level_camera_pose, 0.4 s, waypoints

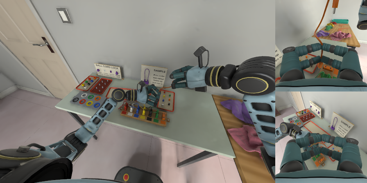R 149 233 322, -53 50 69, 79 1 61, 0, tips 19 -3 110, 19 6 111, -19 5 110, -19 -5 110. L 125 360 332, 99 10 9, 9 2 -100, 0, tips 19 5 109, 19 -7 109, -19 -6 109, -19 6 109. Base. Camera 547, 0 71 71, 100 0 0
R537558331447550569579501561000t500500500i500500500m500500500r500500500 L531590333599510509509502400000t500500500i500500500m500500500r500500500 B500500500

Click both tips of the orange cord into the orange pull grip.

R537558331447550568579501561000t500514487i500479478m500481480r500519480 L531590333599510509509501400000t500494496i500509493m500509494r500491493 B478501500
